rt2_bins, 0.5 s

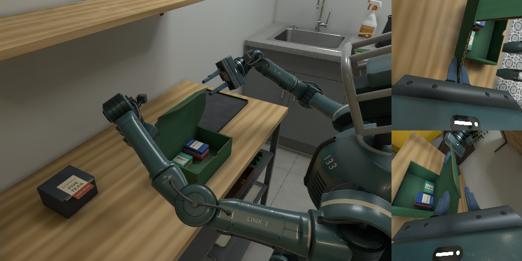R 540 -162 1129, 45 85 -28, 59 -4 81, 35. L 607 106 1028, -3 -50 -87, -100 6 0, 2. Base. Camera 160 676 1558, 38 -74 -55, -89 -46 0

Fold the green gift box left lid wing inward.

0 129 103 122 94 193 113 173 128 128 128 128 128 128 247 128 128 128
